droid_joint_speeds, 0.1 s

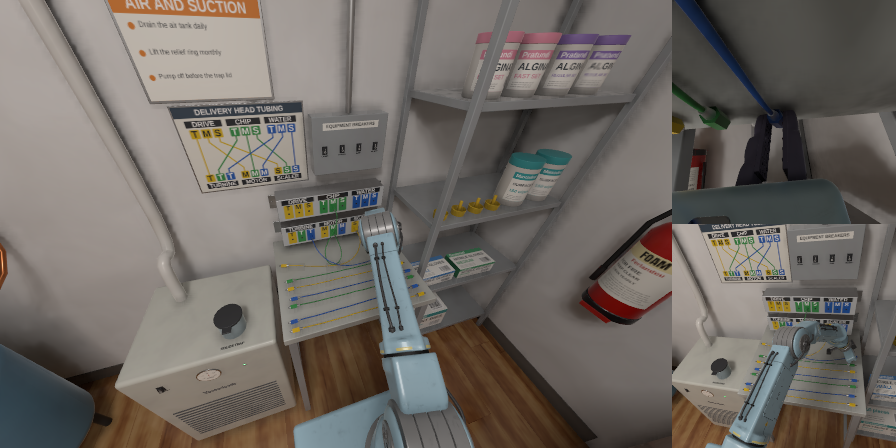R joints 11 68 -18 65 -29 38 64, 703 -316 16, 13 -51 -85, 97 26 0, 13. Torso joints 532. Camera 24 160 735, 77 -23 -59, -29 -96 0

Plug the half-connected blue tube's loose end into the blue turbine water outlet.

[-0.07, -0.34, 0.02, 0.26, -0.03, 0.03, -0.15, 0.99, -0.001]
